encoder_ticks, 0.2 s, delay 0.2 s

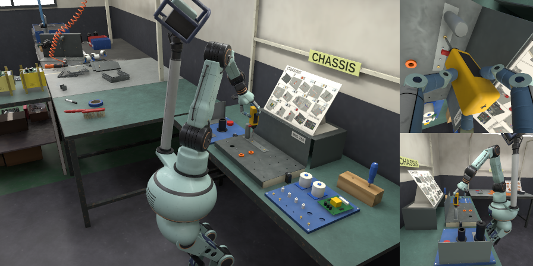R joints -38 10 111 -43 42 78, 441 226 216, 45 -13 -88, 87 -14 46, 39, tips 0 -23 145, 26 16 144, -25 16 145. Torso joints 251. Base. Camera -599 -1187 961, 40 80 -45, 90 -44 0
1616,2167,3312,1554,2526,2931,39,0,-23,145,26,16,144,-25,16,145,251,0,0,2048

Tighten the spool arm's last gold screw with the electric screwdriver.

1616,2168,3309,1559,2533,2926,24,0,2,132,-24,-4,104,26,-7,97,250,0,0,2048
